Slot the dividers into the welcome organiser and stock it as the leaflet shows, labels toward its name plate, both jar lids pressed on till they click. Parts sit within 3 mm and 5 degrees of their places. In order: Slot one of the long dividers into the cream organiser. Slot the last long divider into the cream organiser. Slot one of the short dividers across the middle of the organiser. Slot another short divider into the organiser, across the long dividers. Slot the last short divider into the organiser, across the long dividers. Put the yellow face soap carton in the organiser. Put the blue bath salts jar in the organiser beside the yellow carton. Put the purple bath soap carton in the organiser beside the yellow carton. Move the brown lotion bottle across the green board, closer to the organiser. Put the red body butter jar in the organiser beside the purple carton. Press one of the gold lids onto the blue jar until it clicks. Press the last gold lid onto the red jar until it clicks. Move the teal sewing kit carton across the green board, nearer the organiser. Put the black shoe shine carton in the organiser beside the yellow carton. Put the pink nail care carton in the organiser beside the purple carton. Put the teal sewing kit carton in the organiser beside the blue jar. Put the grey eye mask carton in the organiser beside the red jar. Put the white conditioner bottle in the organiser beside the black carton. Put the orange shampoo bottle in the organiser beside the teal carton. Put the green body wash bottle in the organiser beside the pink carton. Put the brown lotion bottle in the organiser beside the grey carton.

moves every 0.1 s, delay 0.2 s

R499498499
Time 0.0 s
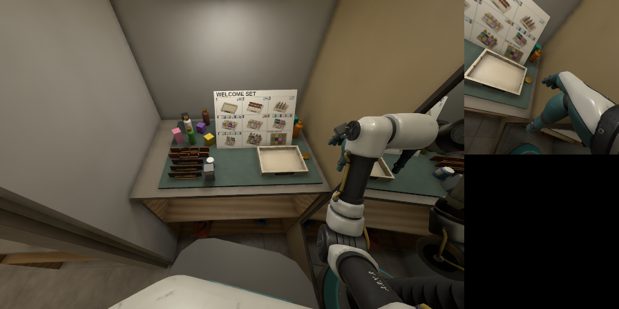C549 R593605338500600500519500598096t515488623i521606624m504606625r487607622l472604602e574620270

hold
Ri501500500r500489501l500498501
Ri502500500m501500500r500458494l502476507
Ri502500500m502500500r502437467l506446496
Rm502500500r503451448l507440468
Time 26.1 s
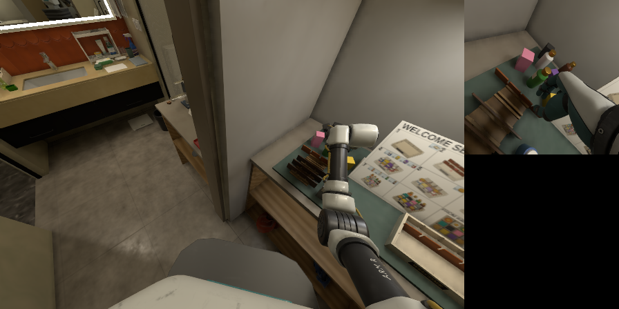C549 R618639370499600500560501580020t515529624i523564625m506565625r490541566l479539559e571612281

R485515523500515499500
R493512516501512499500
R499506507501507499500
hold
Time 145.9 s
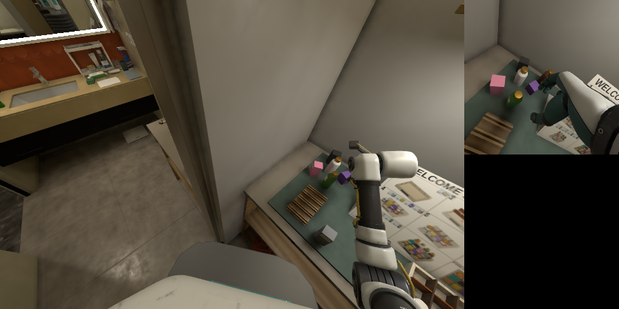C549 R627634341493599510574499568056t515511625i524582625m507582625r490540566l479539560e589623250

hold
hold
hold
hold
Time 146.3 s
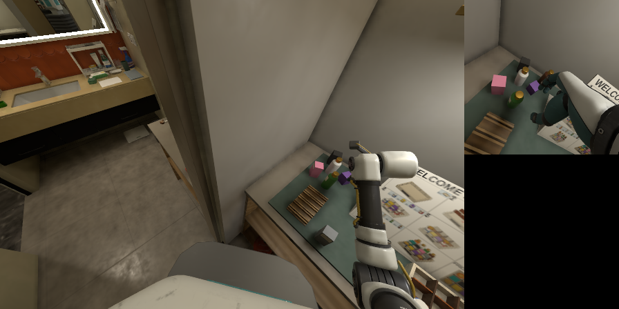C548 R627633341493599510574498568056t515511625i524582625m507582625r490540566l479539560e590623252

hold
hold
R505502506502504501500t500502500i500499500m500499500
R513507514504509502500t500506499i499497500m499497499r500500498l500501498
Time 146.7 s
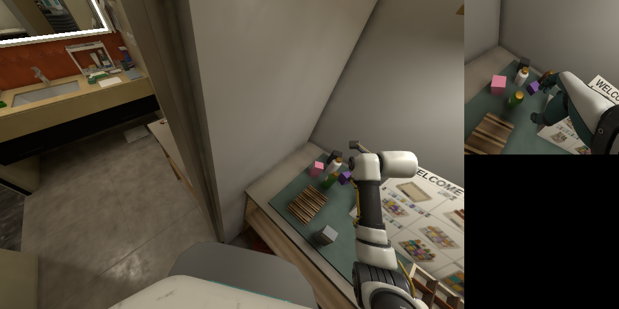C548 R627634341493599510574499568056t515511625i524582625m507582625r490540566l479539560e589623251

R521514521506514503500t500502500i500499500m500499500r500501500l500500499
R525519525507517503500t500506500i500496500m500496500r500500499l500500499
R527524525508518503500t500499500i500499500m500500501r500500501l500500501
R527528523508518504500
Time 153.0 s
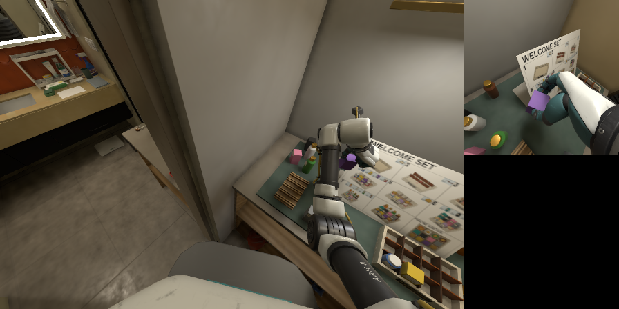C548 R625623352507594534596504471039t516519624i524573625m507573625r490543556l478541551e569616276

B485510435
B487509444
B490506457
B493504471
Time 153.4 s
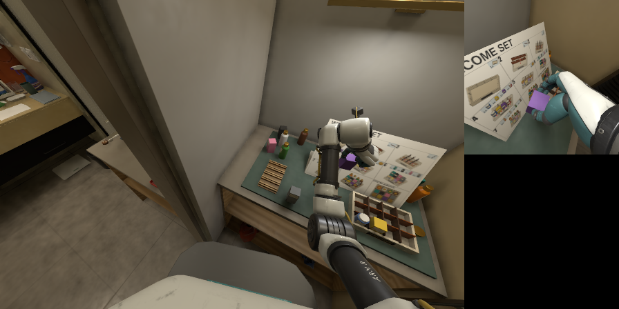C548 R625623353507594534596504471039t515519624i524573625m507573625r490543556l478541551e568616279

B497502486
hold
hold
hold
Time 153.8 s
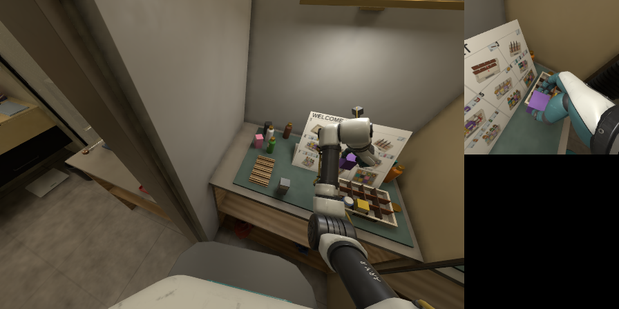C548 R625623353507594534596504471039t515519624i524573625m507573625r490543556l478541551e569616280

hold
hold
hold
hold
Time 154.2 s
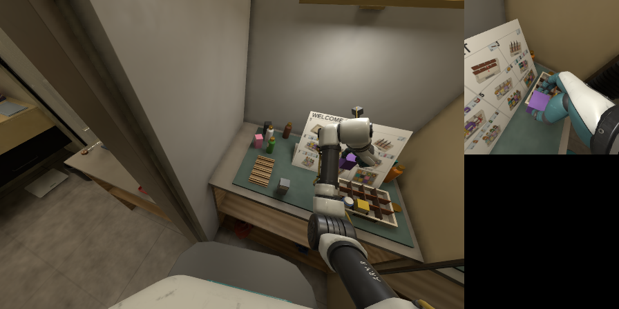C549 R625623352507594534596504471039t515519624i524573625m507573625r490543556l478541551e568616279

hold
hold
hold
R492507492499506500500
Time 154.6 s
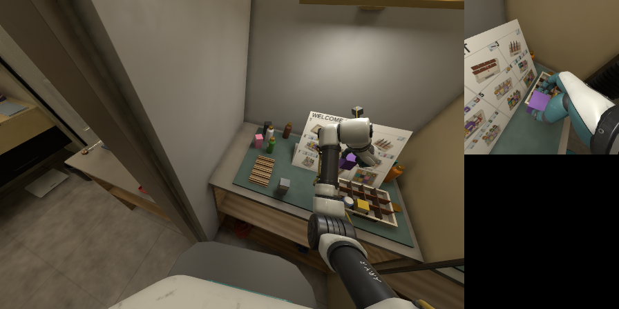C548 R625623353507594534596504471039t515519624i524573625m507573625r490543556l478541551e569616279

R484517485498512500500
R476530479497518500500
R474536477497522500500
R476541478499525499500
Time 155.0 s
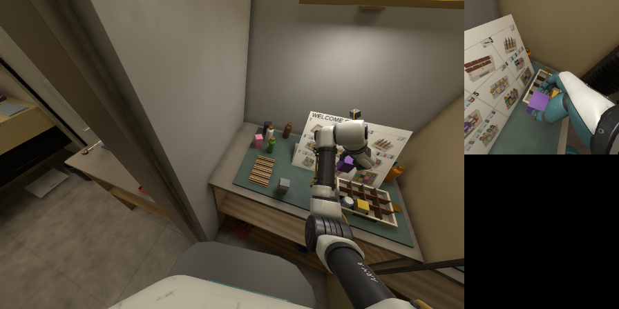C548 R621628349510594531592503461039t515519624i524573625m507573625r490543556l478541551e563619277

R479542483501526498500
R484545488502525497500
R488546492502522497500
R494539495501514498500
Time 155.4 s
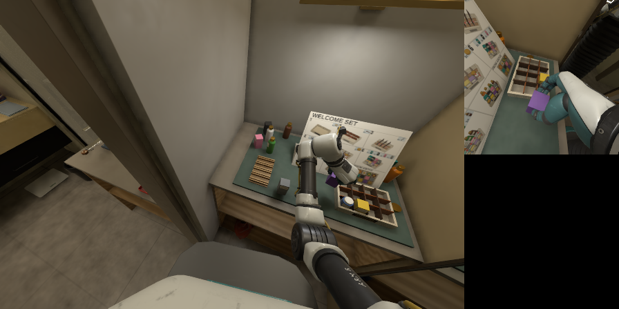C548 R614643342520594526577502436039t515519624i524573625m507573625r490543556l478541551e557622275

R498528497
R500515499
R499505499
hold
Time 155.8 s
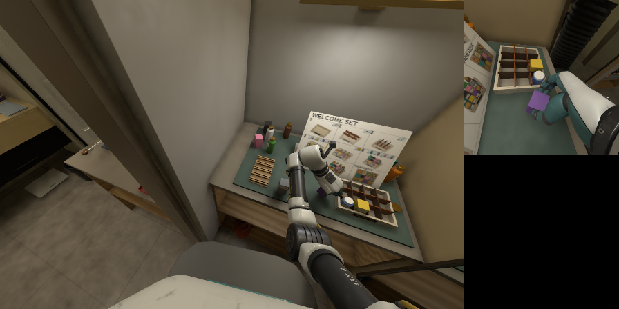C548 R612659339528593522562501421039t515519624i524573625m507573625r490543556l478541551e555622274

hold
hold
R500503499501500500500
R501508498
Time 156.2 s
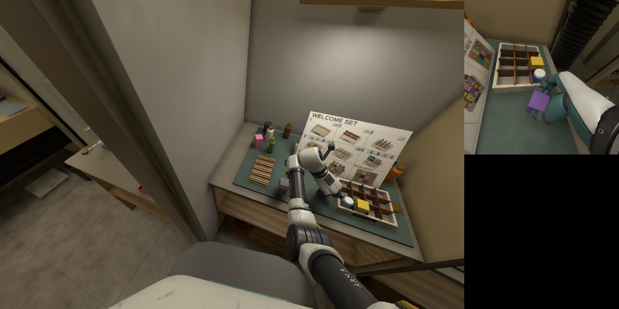C548 R612661339527594522562501422039t515519624i524573625m507573625r490543556l478541551e555622274

R501510497
R500507498500499499500t499510499i500496500
R499504499
hold
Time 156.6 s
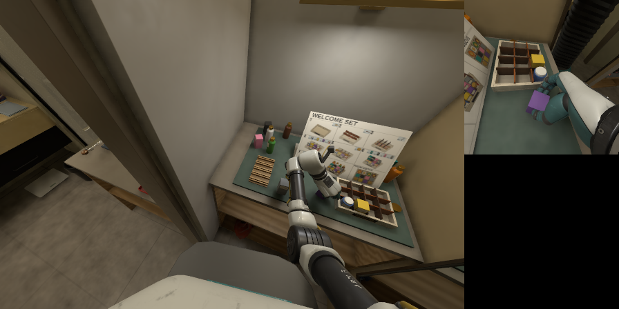C548 R612664339527593523562501422039t515519624i524573625m507573625r490543556l478541551e555623273

hold
Rt501507499i500497499m499496499
Rt500502500i500499500m500499500
Rt500499500i500501500m500501500
Rt500497500i500503500m500503500
Rt500495500i500505500m500505500
Rt500491500i500510500m500509500r500498504l500500503
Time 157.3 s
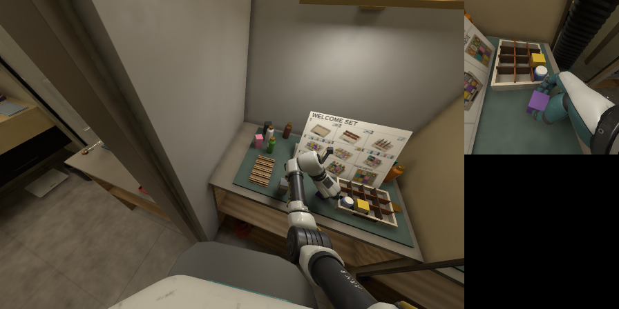C548 R612665339528593523563501422042t514518625i524574626m507575626r490543556l478541551e555623273

Rt500494500i500507500m500507500r500499504l500499503
Rt501497500m500503500r500498507l501498506
Rt501500500r500500504
Rr500500503l500500503
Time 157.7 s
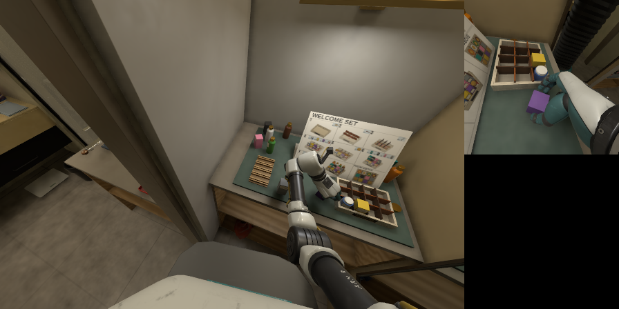C548 R612665339528593523563501422058t514510625i524583626m507583626r490542559l478541554e555623273

Rr500500502l500500502
Rr500500502
R499497500
R499489500r500499501l501500501
R499481499500499500500r500499501
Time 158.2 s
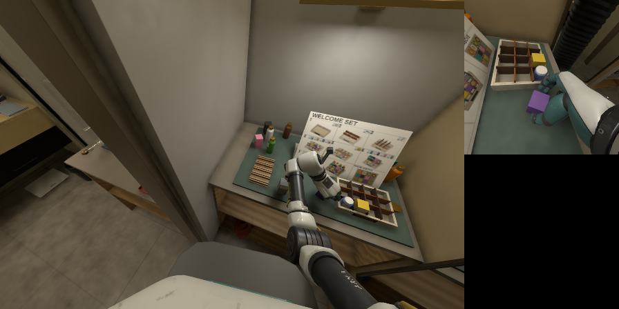C548 R612665339528593523563501422057t515510625i524583626m507583626r490541565l478539559e555623273

R499478499500491500500
R499482498498483501500
R500486497497476502500
R501487497497473501500
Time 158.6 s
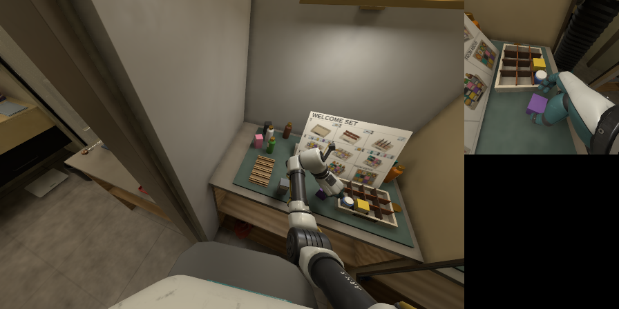C548 R612659339526593525568501427057t515510625i524583626m507583626r490540566l479539559e555624272

R501489498496472501500
R500491499496473501500
R500492499496472501500
R500494499496472500500
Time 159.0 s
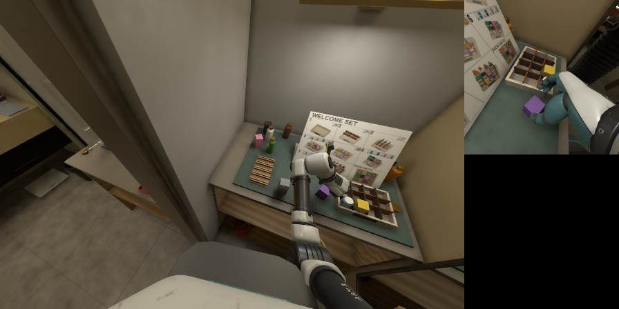C548 R612655339514595527590500456057t515510625i524583626m507583626r490540566l479539559e555628265

R500495500496472500500
R500496501497473500500
R500496501497473500500
R500497501496473499500
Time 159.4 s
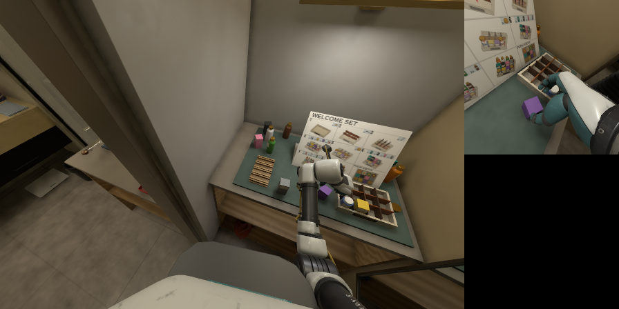C548 R612653339502597525600499498057t515510625i524583626m507583626r490540566l479539559e559632256

R500497502496472499500
R499498502496472499500
R499498502497472499500
R499498502497472498500
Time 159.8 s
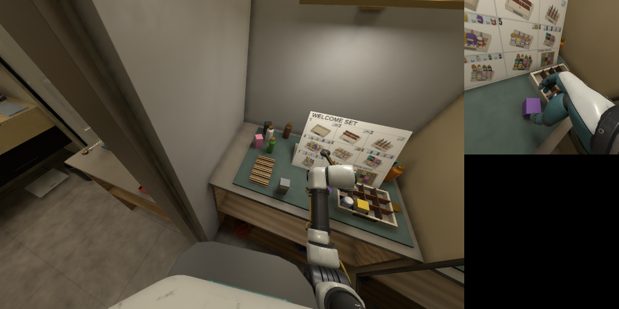C548 R612653339495598519595499531057t515510625i524583626m507583626r490540566l479539559e563632252

R499498501497472498500
R499499501498473498500
R499499501498473498500
R499500501498472498500
